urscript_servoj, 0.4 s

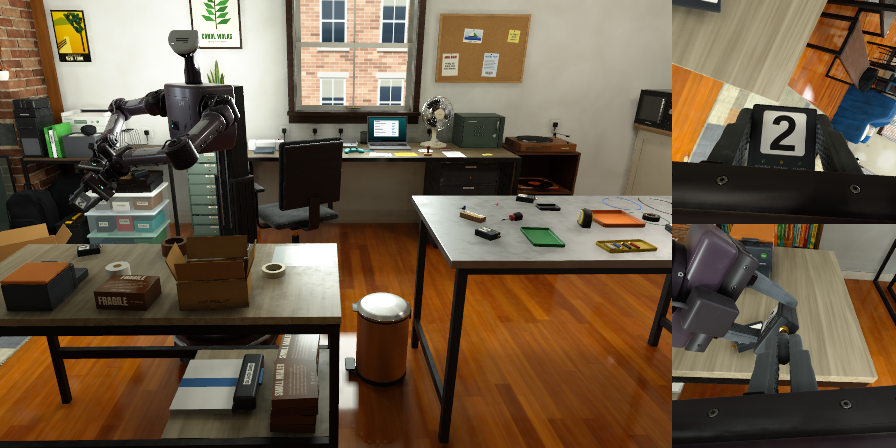R joints 55 77 -90 125 1 -12 58, 497 -139 212, 68 59 -44, 70 -69 16, 9. L joints 66 24 -93 101 -26 -54 21, 550 -73 164, 71 -31 -63, 62 -14 77, 54. Torso joints 747. Base. Camera 1158 1778 710, -70 -63 -34, -67 74 1
servoj([0.9643, 1.3525, -1.5666, 2.1870, 0.0239, -0.2042, 1.0062]) # right
rq_move(235) # right
servoj([1.1581, 0.4205, -1.6188, 1.7605, -0.4610, -0.9453, 0.3677]) # left
rq_move(129) # left
set_torso([0.747])
set_base([0.000, 0.000, 0.0000])

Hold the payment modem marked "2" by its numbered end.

servoj([0.8898, 1.3567, -1.4821, 2.1927, 0.0052, -0.2017, 1.9640]) # right
rq_move(255) # right
servoj([1.1585, 0.4206, -1.6206, 1.7573, -0.4590, -0.9443, 0.3659]) # left
rq_move(152) # left
